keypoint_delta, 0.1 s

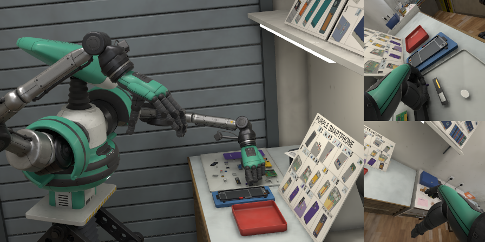R -88 349 1201, 0 100 0, 97 0 -25, 96, tips 15 -12 123, 21 106 124, 4 106 125, -13 107 122, -28 104 102. L 173 799 1931, 1 100 0, -12 0 99, 0, tips 18 -39 106, 19 -54 108, 7 -44 75, -10 -40 66, -21 -39 60. Base. Camera 1650, -2 27 96, 100 9 0

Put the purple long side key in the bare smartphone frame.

R500500500 L500500500t500498500i500503500m500500500r500500500l500500500
